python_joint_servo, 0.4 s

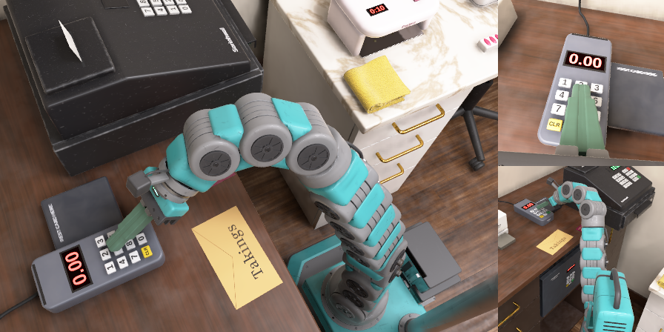R joints 66 4 -7 6 60 34 151, 542 -182 969, 76 8 -64, 10 -99 0, 0. Torso joints 93. Camera 486 121 1713, -23 -40 -89, -90 44 4
arm.servo_j([1.159, 0.068, -0.118, 0.103, 1.046, 0.597, 2.628])
arm.gripper.move(0.000)
torso.move(0.093)

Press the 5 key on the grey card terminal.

arm.servo_j([1.148, 0.044, -0.125, 0.148, 1.042, 0.575, 2.542])
